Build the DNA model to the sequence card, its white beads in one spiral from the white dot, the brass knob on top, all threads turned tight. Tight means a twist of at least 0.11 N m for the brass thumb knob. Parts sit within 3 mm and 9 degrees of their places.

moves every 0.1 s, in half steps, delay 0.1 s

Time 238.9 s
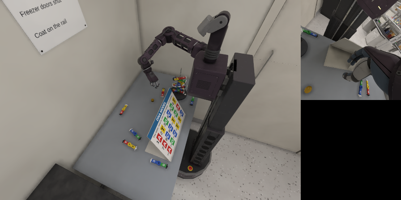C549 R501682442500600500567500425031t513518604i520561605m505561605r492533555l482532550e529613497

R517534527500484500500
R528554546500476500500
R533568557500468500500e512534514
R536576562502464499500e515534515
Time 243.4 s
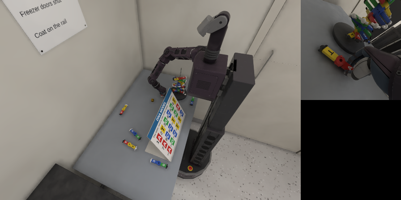C549 R519742477500600500598500481014t513526604i519552605m505552605r492533551l482533546e534648496

R483394486500524500500e510428531
R479396482500534500500e515438528
R475404479499540498500r500501498l500501498e518446524
R473412480499542498500e518452520
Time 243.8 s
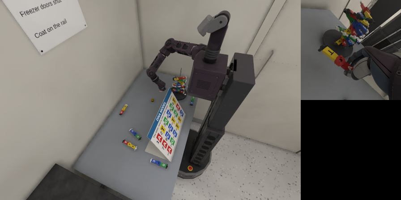C549 R516723475499600500594501466014t513526604i520552605m504552605r492533549l482534544e536635502

R473416480499540498500e512456514
R472418479500540500500
R475420479500540500500r499501499
R473420480500542500500
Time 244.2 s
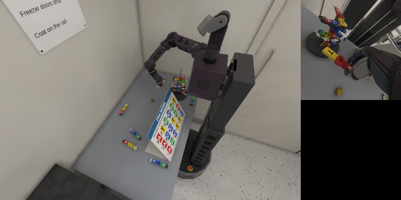C549 R511706471500600500581500441014t513526604i520552605m504552605r492534548l482535543e539626505

R473422480499540498500e516462509
R472420479500540500500e515458507
R474420478500540500500e517456507
R475420479500542500500
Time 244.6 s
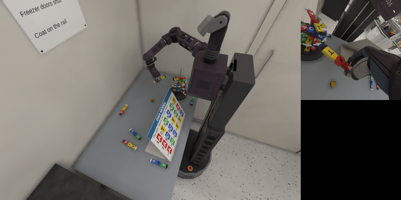C549 R505690467500600500561501421014t513526604i520552605m504552605r491535547l482535543e543618508

R473420480499542498500
R473420480498540501500
R473420480500540500500e516458500
R474420478500540500500e514452497
